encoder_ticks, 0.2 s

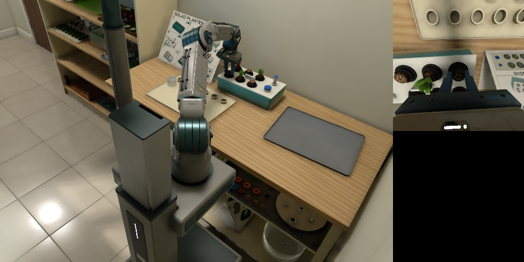R joints -42 60 -38 59 33 64 5, 694 291 108, 13 1 -99, -8 100 0, 28. Torso joints 516. Base. Camera -504 -473 906, 59 47 -66, 65 -76 4
1567,2729,1618,2714,2429,2772,2101,28,516,0,0,2048

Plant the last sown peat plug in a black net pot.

1564,2730,1616,2718,2426,2765,2102,43,516,0,0,2048
